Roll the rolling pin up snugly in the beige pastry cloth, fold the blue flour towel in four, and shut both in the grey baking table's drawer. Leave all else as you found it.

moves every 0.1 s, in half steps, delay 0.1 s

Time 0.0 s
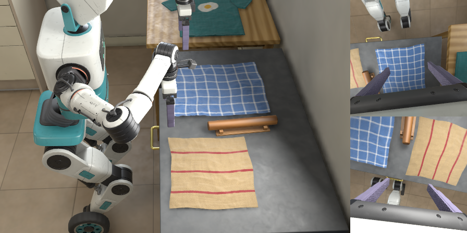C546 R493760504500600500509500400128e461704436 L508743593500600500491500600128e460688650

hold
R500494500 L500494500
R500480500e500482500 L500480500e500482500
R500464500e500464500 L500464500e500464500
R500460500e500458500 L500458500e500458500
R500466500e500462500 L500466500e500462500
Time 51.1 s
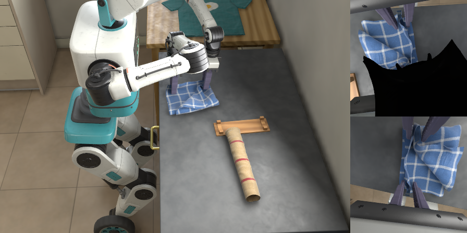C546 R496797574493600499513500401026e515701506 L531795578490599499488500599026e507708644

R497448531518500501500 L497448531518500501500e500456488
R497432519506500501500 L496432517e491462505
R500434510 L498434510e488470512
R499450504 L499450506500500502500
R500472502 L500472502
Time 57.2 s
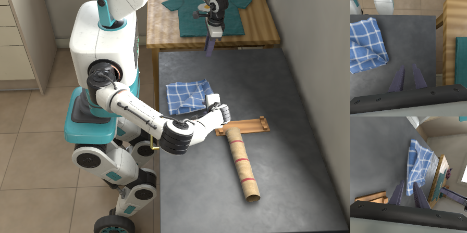C546 R530793541486563577489422562030e500717435 L535776613488599511488488598026e494699660

R495514517502492500500
R495510519
R497506519
R496502517
R496496515
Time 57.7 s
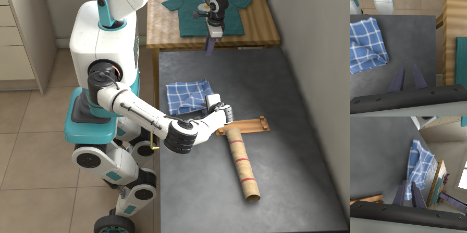C546 R529796546481561576485421560018e503721440 L535776613488599511488488598026e494699660

R496490513
R496490513
R498492512
hold
R498498502
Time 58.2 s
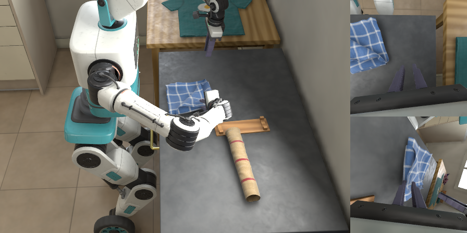C546 R528794549481562576485421560018e504719441 L535776612488599511488488598026e494699660

R498500500500500500482
R500500500
hold
hold
hold
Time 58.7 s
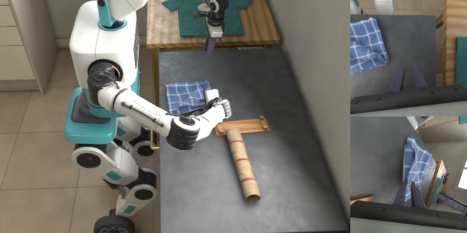C546 R528794550481562576485421560004e504719441 L535776612488599511488488598026e494699660

hold
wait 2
R495486505491492497500
R489474508481484495500
R489470510476482491500
R489474508479482493500
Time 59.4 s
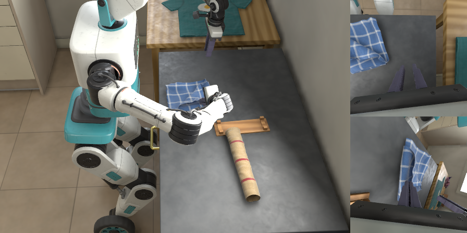C546 R527792551479565573481424562002e507714445 L536776612488599511488488598026e494699660

R492484503487488496500
hold
hold
hold
hold
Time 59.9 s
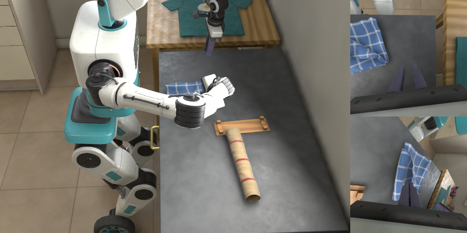C546 R525787552474574562471433569002e510706450 L535776612488599511488488598026e494699660

R485490508493486481500e502460516
R468482515486472462500e503422536
R461478520483466454500e499402549
R461478520485464454500 Le498492500
R461482522485462452500
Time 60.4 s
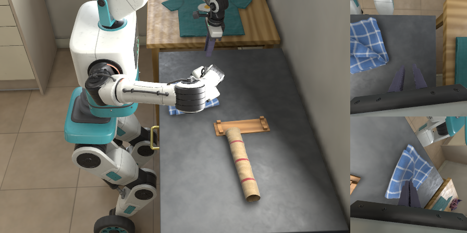C546 R519784555483584552446448566002e510692457 L535776613488599511488488598026e494699660

R462488526483462454500
R456500531483456466500
R451512534482448476500
R449520536483444482500
R449526540483444482500
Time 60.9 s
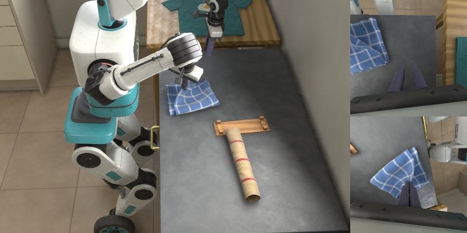C546 R507783563498594535410484540002e507672481 L535776613488599511488488598026e494698660

R451530538483448484500
R456530533486454486500
R467532525490466489500
R472532518495476493500
R476532514497480496500e503524534
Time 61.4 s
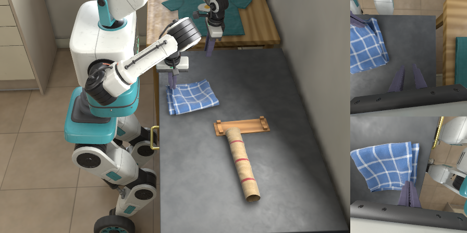C546 R495791572500598520400500498002e506675503 L535776613488599511488488598026e494698660

R480530513498484498500e510534525
R489520508498490498500e508524513
R496506503
hold
hold
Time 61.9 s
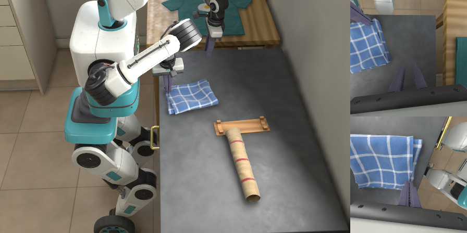C546 R491797575500598517401502485002e507680509 L535776613488599511488488598026e494698660

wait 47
R500500500500500500524
hold
hold
hold
hold
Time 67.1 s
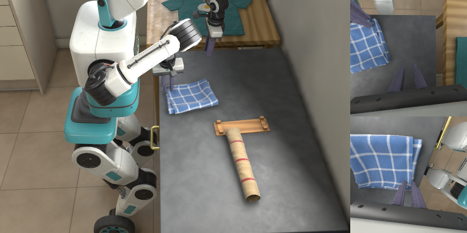C546 R491797575500598517401502486026e507680509 L535776612488599511488488598026e494698660

hold
R490494498e503502493
R469480495e506502487
R465454493e499484478
R480426491
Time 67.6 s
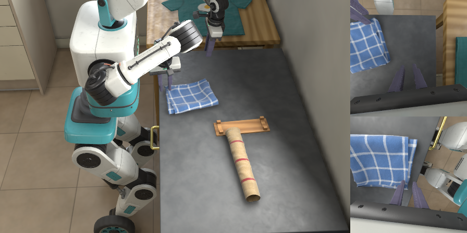C546 R488795574500598517401502486026e508680508 L536776613488599511488488598026e494698660

R511424466496500499540
R546446428490502498540
R568468401488502498540
R576478389485500496540
R580484387483500496540
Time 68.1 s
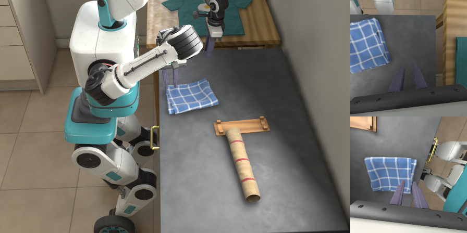C546 R496778557502599511401504486029e507673489 L536776613488599511488488598026e494698660

R580488387483502496538e487494413
R582494386487502496500e481498414
R582498388493500495500e478510406
R582502390e475520403
R582506390499500496500e472526411
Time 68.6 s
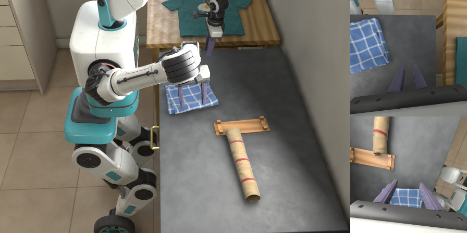C546 R518776526506600502401506486078e503673462 L535776613488599511488488599026e494698660

R583510392e473536417
R583512392497500496500e476554421
R583512392497500496500e475556431
R583512392499500496500e475554441
R583510394499500496500e479542457
